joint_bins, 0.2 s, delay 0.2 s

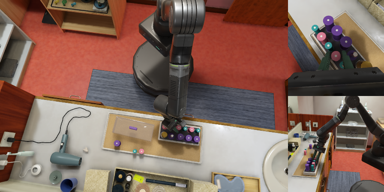R joints -49 54 77 46 35 97, 418 478 87, -7 54 -84, 99 12 0, 31. Torso joints 404. Camera 621 437 1073, -18 -21 -96, -74 67 0

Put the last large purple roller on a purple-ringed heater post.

133 119 126 122 140 131 98 128
